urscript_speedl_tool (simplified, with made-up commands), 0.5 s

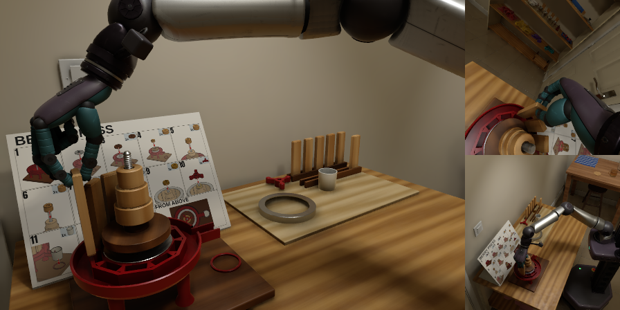R -226 153 436, 0 100 1, -87 0 -50, 7, tips 14 35 124, 24 57 125, 6 57 125, -10 43 56, -22 42 51. Base. Camera 402, -1 29 96, 100 3 0

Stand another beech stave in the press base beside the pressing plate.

speedl(in_tool([0.001, -0.009, 0.001, 0.00, 0.03, 0.00]), a=5)
rq_move(255)
set_thumb([0.000, 0.000, 0.000])
set_index([0.000, 0.000, 0.000])
set_middle([0.000, 0.000, 0.000])
set_ring([0.000, 0.000, 0.000])
set_little([0.000, 0.000, 0.000])
set_base([0.000, 0.000, 0.000])
